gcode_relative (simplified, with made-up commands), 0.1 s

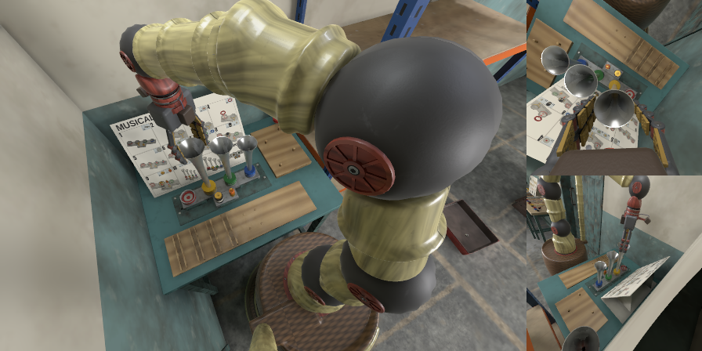R 471 207 285, 0 0 -100, -63 78 0, 72. Camera 38 168 783, 47 -20 -86, -39 -92 0

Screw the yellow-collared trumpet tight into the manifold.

G91 G1 X-0.4 Y-0.2 Z0.1 A0.0 B0.0 C0.0 S83.4
